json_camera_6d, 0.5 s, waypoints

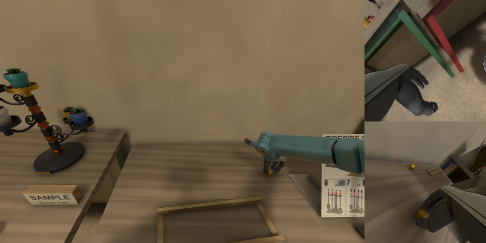R 401 223 684, 0 86 51, 94 -17 29, 20, tips 15 29 124, 21 64 125, 4 64 125. L -389 748 144, 0 86 51, 27 49 -83, 49, tips 15 -15 124, 21 -79 126, 4 -79 125. Base. Head -15 31. Camera 1199, 0 -86 -51
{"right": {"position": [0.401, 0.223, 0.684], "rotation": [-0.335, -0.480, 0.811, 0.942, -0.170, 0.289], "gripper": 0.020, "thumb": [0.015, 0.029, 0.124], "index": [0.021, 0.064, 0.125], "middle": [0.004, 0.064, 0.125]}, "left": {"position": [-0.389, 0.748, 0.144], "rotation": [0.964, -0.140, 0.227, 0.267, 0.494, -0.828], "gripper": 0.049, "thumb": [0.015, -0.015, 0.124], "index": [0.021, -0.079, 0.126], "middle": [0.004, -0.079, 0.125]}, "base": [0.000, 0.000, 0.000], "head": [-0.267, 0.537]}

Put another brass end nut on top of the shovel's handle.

{"right": {"position": [0.375, 0.131, 0.638], "rotation": [-0.570, -0.419, 0.707, 0.822, -0.291, 0.490], "gripper": 0.005, "thumb": [0.016, 0.041, 0.121], "index": [0.021, 0.057, 0.123], "middle": [0.004, 0.060, 0.124]}, "left": {"position": [-0.389, 0.748, 0.144], "rotation": [0.964, -0.140, 0.227, 0.267, 0.494, -0.828], "gripper": 0.049, "thumb": [0.015, -0.014, 0.124], "index": [0.021, -0.079, 0.126], "middle": [0.004, -0.079, 0.125]}, "base": [0.000, 0.000, 0.000], "head": [-0.266, 0.538]}
